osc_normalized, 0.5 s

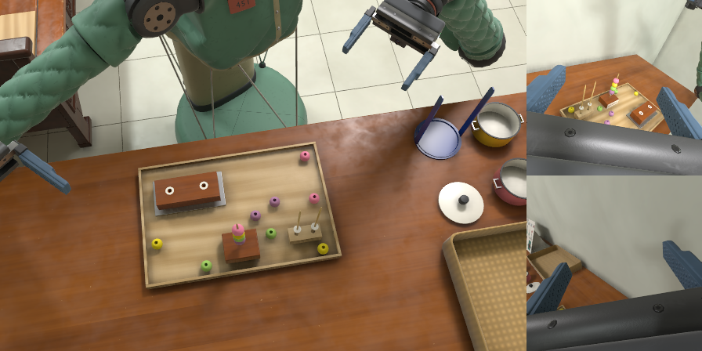R 561 -607 489, 93 37 -7, 38 -92 14, 110. L 564 -23 353, 32 -94 -14, -94 -33 7, 110. Camera 886 -469 1048, -34 22 -91, 56 83 -1

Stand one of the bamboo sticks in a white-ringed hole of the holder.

[0.000, 0.000, 0.000, 0.000, 0.000, 0.000, -1.00, -0.106, -0.398, 0.094, 0.101, 0.068, -0.082, -1.00]
